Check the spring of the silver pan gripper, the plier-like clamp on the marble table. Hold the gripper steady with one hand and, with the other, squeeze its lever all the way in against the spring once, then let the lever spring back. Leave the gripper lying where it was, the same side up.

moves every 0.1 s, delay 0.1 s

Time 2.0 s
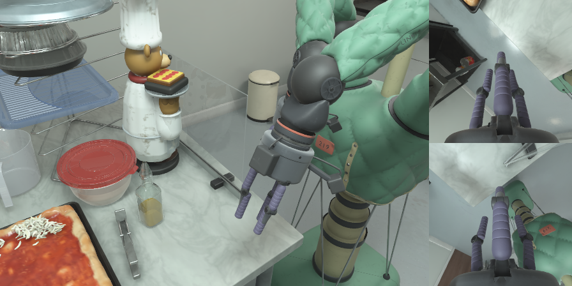C534 R540624412483598508449485585066e563511480 L519611354465591478476514596036e614515397

R453526468500501505500 L477512489493507507500
R449524473500501505500 L477512490493508507500
R449520477500501505500 L478511490494507507500
R452518480500501504500 L480510491495507506500
R461514485500501504500 L485508493496505505500
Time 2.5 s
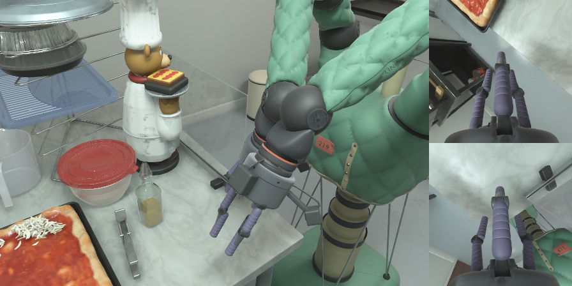C534 R517637397477597510452479585066e553532463 L507618348452584475486521597036e608523393

R471509490 L490505496497503504500
R483504495500500502500 L494501498497502503500
R491500499
hold
L500499502500500500500
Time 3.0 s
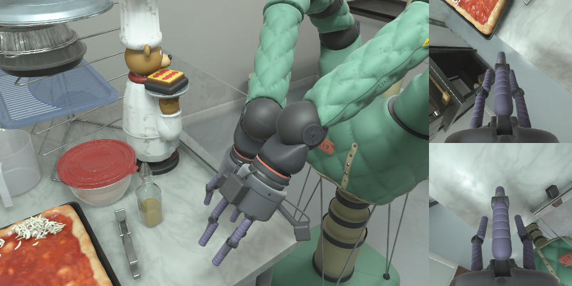C534 R509640393475596511453478585066e551538460 L504620346448581474489524596036e607526392

hold
hold
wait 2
L501497502
R501497503 L501496503
R501496503 L501496503
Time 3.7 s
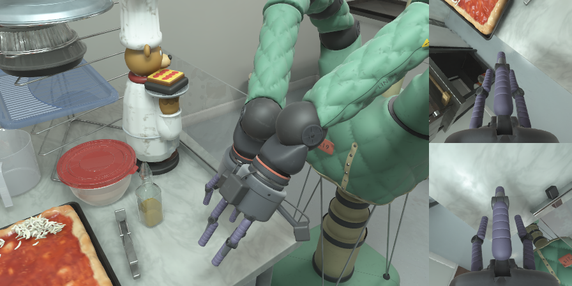C534 R509640394474596511453478585066e550538460 L504620346448581474489524596036e607526392

hold
hold
hold
hold
L498499501499501501500
L493503500498503502500
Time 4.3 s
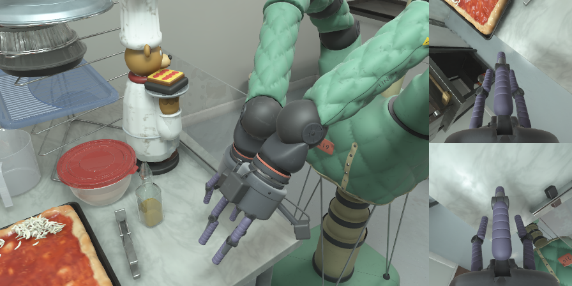C534 R509639394474596511453478585066e550538460 L504619347448581474489524596036e607525392

L486508499496506504500
L478512498493509507500
L472516499491512510500
L467519502489515512500
L465523506488517514500
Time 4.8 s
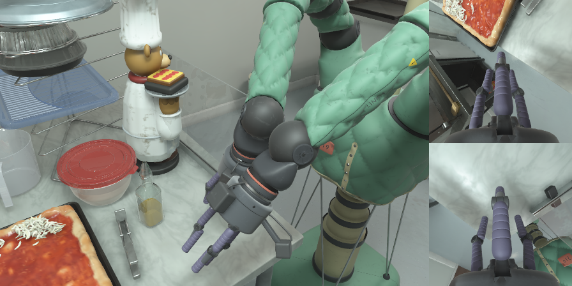C534 R509639394474596511453478585066e550538460 L494626346435572475500533594036e601534389

L464524510487519515500
L465526516487521516500
L468525522488522518500
L473525527489521519500
L479523531489520519500e484544491
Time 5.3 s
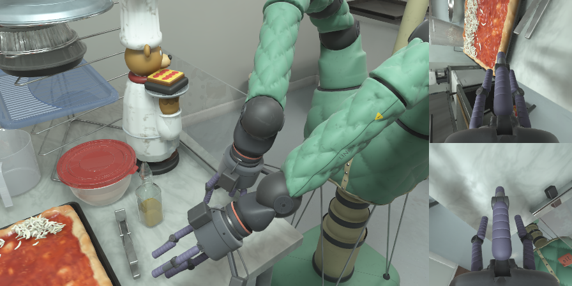C534 R509639394474596511453478585066e550538460 L478638352414549487518553583036e593551385

L485520533490519518500e486542492
L490518533492517517500e489539494
L495515531494515515500
L498511527495512512500
L500507521496509510500
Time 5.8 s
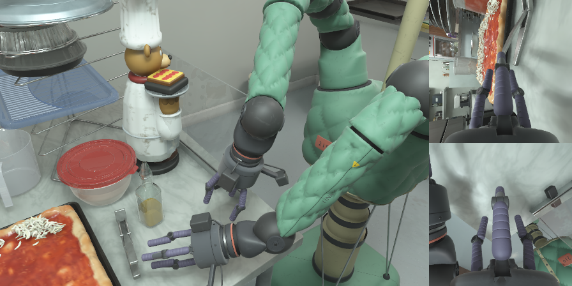C534 R509639394474596511453478585066e551538460 L473647366404526506523567570036e589566383

L501504515498505506500
L501502508499503503500
hold
hold
hold
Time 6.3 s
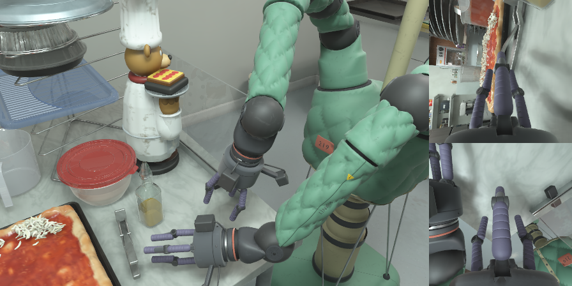C534 R509639394474596511453478585066e550538460 L473648369403521511523570568036e588570383

L495498501
L488499500
L478500499500501500500
L472501498
L474500499
L481499500
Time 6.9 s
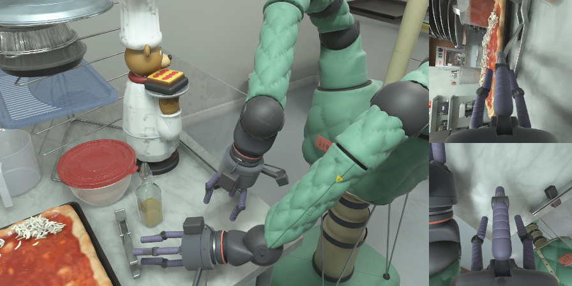C534 R509639394474596511453478585066e551538460 L465649368403521512523570568036e583577386

L491498500
hold
L500498501
L500498501500500500464
hold
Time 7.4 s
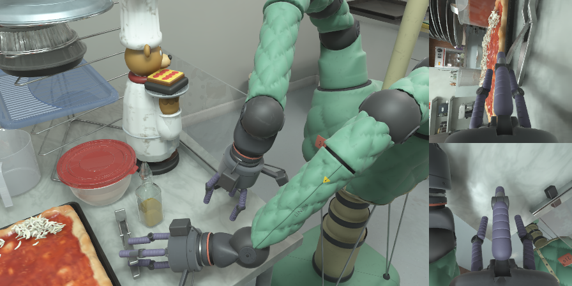C534 R509639394474596511453478585066e551538460 L461649368403521512523570568036e582579387

hold
hold
hold
hold
hold
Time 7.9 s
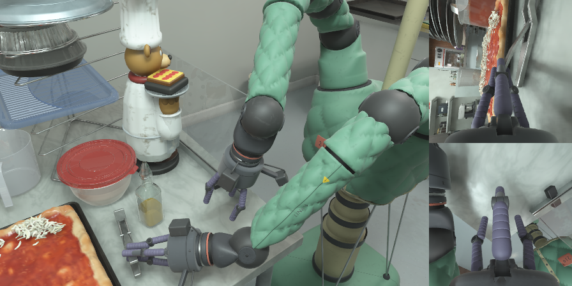C534 R509639394474596511453478585066e551538460 L461649368403521512523569568011e582579387

L501500501499500500500
hold
hold
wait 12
L501498500
L504495495
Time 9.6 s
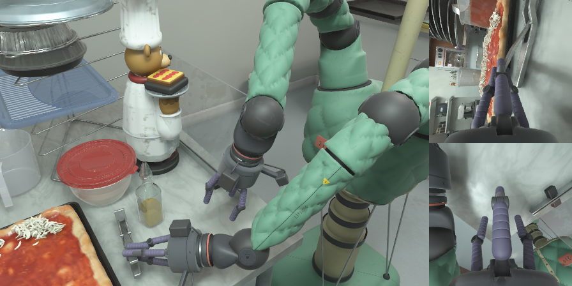C534 R509639394474596511453478585066e550538460 L461649368403520513523569569011e582580387

L508492489
R501498500 L513493481
R502498500 L518495475
R502499500 L523497472500501500500
R502499500 L528497473500502500500
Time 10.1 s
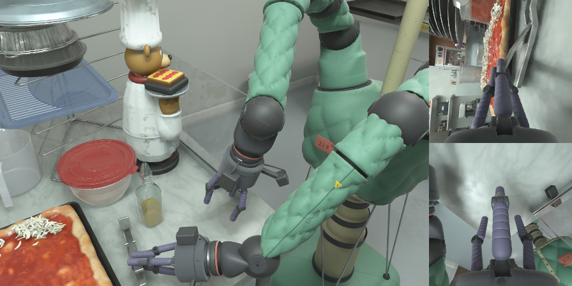C534 R510639394474596511453478585066e551538460 L467648359403521512523570568011e587578382

R502499500500501500500 L530497478500504500500
R502498500 L532498483500505500500
L533498490499507500500
R501498500 L534498496499509500500
L536498504500511500500
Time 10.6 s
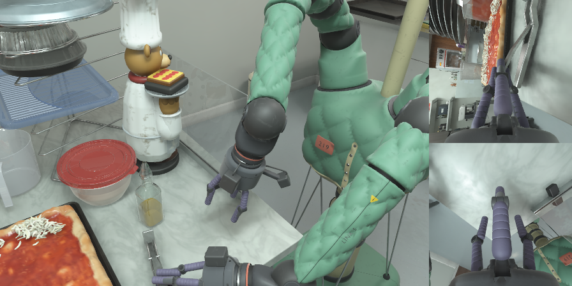C534 R510639393474596511454478586066e551538460 L482648351404521521529570565011e595576374

R502499500 L537498509500512500500
R502499500 L538498517500513500500
L539498523500515500500
R502498501500501500500 L537498528500515500500
R501498501 L533499529500515500500
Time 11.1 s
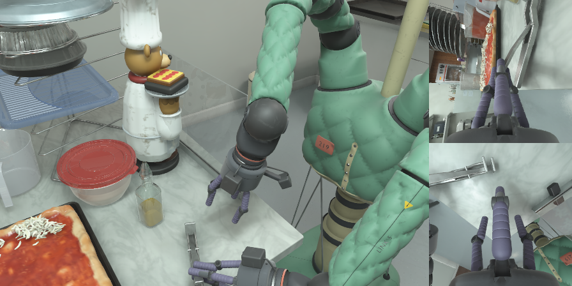C534 R511639392475596511454478586066e551539459 L499648358410520539541570558011e603571369

R501499500 L525502526500512500500
R501499501 L518505520500509500525
R501499501 L510504512499505500500
hold
hold
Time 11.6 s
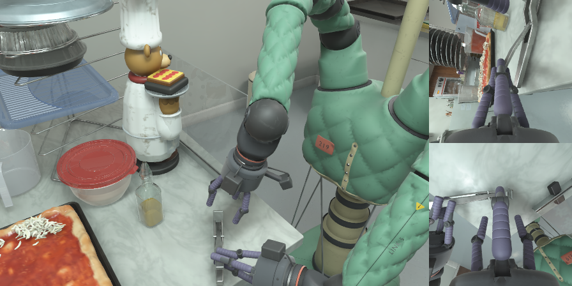C534 R511640392475596511454478586066e551539459 L506649365415519549547569554011e606571368

hold
hold
hold
hold
hold
hold
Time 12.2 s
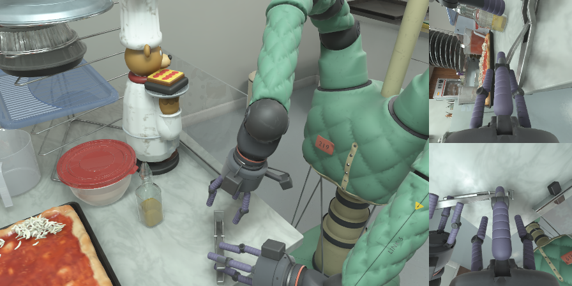C534 R511640392475596511454478586066e551539459 L506649365416521550548570553036e606571368

R499506502500499500500 L510497499499500499500
R497515502500497500500 L519496497498500497500
R496524502500497500500 L524491494495499492500
R495527502499497500490 L522485494493499487464
R496528502 L511475494490498483500
R497525503 L497470495489498481500
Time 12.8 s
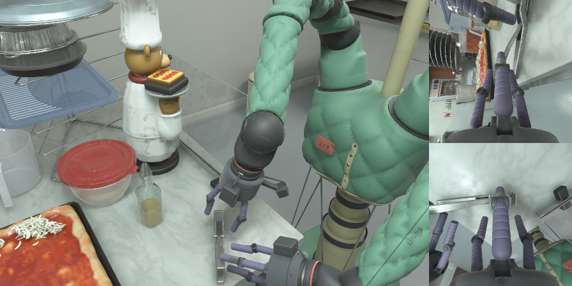C534 R509649392475596511451478584066e549545457 L514646362418533547555567549036e612557368

R498520502 L482475499489498481500
R499515502 L475486503490499483500
R499508501 L480495505493499488500
hold
R501499501
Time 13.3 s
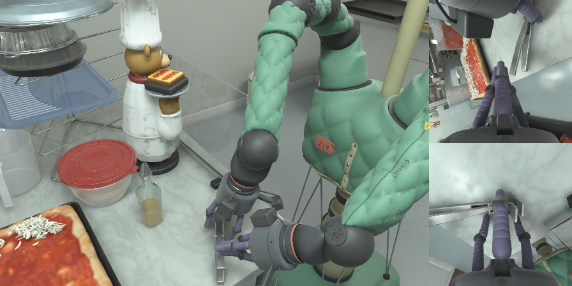C534 R508657392474596510451478584056e548549456 L507639362429558539570558542002e607546375

R501499502500500501460
R501499502500500500460 L500498502
R501499502500500500460
hold
R500499502500500500460
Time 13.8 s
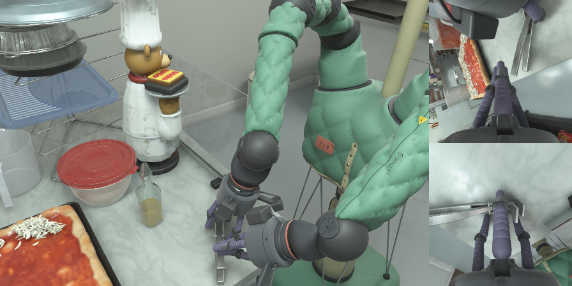C534 R509657392474596510451478584040e548549456 L507639362429559538570558541002e607546375

R500498501500500500465
hold
hold
hold
hold
L499506499500501506500
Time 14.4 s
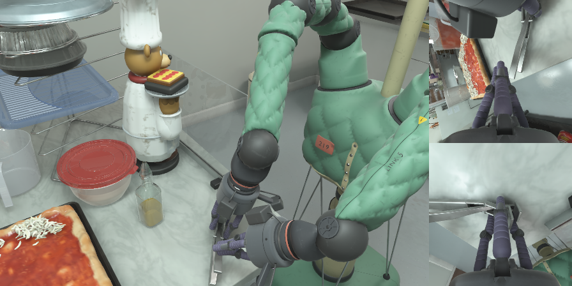C534 R509657392474596509451479585030e548549456 L507639362429559538570558541002e607546375

L498513497500502512500
L499515497500502511500
L499510497
L499509498500500502500
L498512498
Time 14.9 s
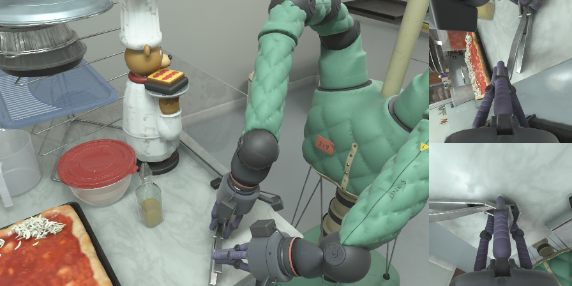C534 R509657392474596508451479585030e548549456 L506644361423550540564566540002e606554372

L498516496
L498521495
L497525495
L497528495
L496531495
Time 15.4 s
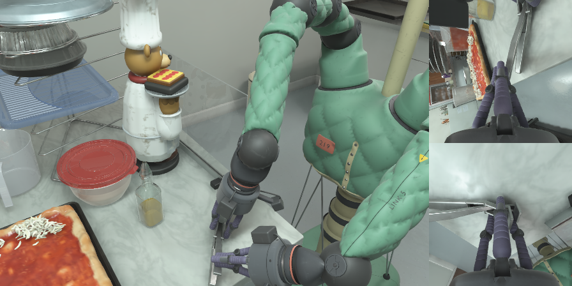C534 R509656392475596509452479585030e548551455 L506645360422547543562567540002e605559371

L496533495
L497533496
R498501499500500500500 L498501499500500500510
L498500499500500500504
L498500499500500499500
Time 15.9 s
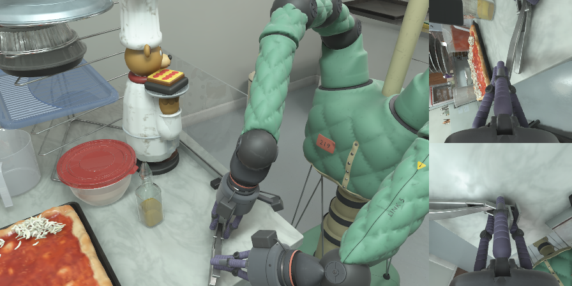C534 R508657391475596508451480585030e548550456 L505646359422544544561568541002e605561370

L500501502
hold
L501500504
R502499503
hold
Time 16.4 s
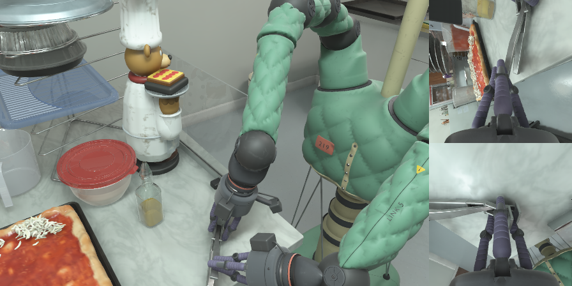C534 R508657391475596508452480586030e548550456 L505647359422545544562567541008e605560370

hold
hold
hold
hold
hold
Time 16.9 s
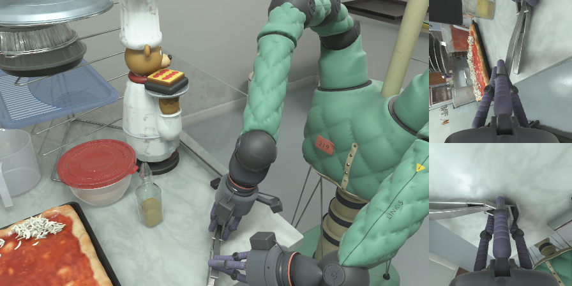C534 R508657391475596508452480586030e548550456 L505647359422545544562567540007e605559371

hold
hold
hold
hold
hold
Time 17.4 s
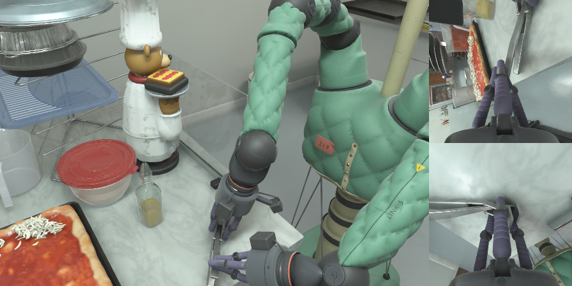C534 R508657391475596508452480586030e548550456 L505647359422545544562567540006e605559371

L500498501499500500492
L500493501499500498500
L500488501499501496500
L498485502498503494500
R501499502502499499526 L496487503497504493500
